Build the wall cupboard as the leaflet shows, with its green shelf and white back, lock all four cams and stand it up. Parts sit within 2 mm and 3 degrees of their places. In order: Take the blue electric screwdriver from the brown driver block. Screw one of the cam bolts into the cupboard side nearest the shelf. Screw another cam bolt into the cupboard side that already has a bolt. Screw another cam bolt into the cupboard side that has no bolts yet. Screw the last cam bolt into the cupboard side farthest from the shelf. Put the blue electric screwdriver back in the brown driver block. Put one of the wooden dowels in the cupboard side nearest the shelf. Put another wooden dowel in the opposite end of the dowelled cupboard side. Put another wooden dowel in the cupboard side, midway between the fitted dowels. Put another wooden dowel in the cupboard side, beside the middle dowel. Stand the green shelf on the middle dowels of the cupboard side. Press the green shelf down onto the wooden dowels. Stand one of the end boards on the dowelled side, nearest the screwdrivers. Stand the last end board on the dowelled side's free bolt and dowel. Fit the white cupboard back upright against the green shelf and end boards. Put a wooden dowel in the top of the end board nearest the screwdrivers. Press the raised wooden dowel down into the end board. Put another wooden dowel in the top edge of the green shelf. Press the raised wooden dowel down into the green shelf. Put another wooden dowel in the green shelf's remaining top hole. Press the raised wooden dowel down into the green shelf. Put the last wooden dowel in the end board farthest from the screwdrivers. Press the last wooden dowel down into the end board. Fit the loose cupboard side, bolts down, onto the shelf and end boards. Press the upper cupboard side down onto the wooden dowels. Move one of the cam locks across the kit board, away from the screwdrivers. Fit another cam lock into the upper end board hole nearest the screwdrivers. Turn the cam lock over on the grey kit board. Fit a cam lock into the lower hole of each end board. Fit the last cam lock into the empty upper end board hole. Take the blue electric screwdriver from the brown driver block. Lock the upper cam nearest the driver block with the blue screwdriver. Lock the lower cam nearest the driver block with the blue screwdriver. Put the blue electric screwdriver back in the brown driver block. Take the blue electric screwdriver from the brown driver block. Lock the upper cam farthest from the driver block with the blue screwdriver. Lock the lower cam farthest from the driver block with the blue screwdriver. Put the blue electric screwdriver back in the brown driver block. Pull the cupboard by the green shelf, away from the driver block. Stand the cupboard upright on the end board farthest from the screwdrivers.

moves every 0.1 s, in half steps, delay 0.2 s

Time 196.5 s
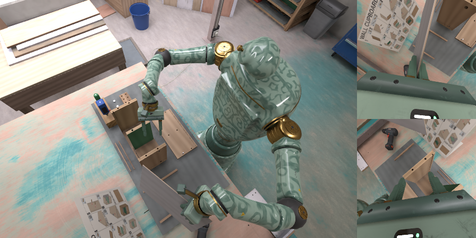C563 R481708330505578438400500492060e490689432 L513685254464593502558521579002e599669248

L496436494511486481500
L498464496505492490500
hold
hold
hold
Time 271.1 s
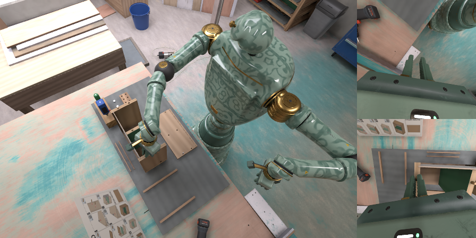C563 R473720310484597480425501566006e493671393 L597715282499600499553501585017e670666287

R500510502500500500515
R500504502500500500510
R500494502
R502478500
R500470502
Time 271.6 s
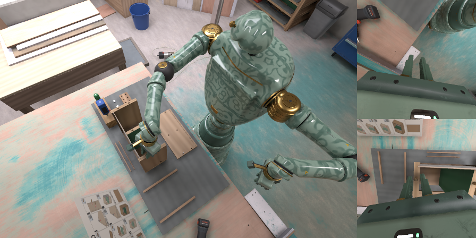C563 R473722311483596480425501566016e493672393 L597715282499600499553501585017e670666287

R493476508
R485488515
R487504513
R492514506
R500520502
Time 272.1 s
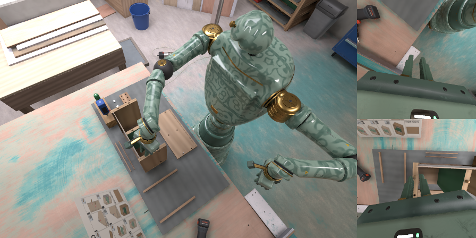C563 R472717312483596480425501566016e492669395 L597715282499600499553501585017e670666287

R502522500
R500532500
R500538500
R500542502
R498546500
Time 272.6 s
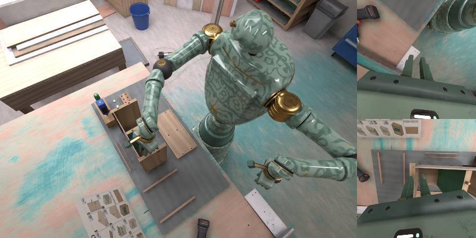C563 R471720313483596479425502566016e491671396 L598715283499600499553501585017e670666287

R498546500
R498546500
hold
hold
hold
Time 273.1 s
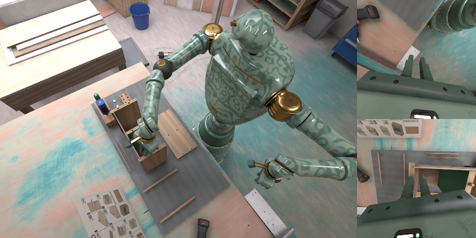C563 R471722313483596477425502566016e491673396 L598715283499600499553501585017e670666287

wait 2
R498520500
R498502500
R500486498
R500472500
R502458502
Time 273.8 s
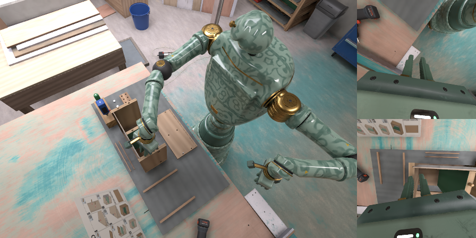C563 R471722313484596479425502566016e491673396 L597715282499600499553501585017e670666287

R502454502
R500468500
hold
hold
hold
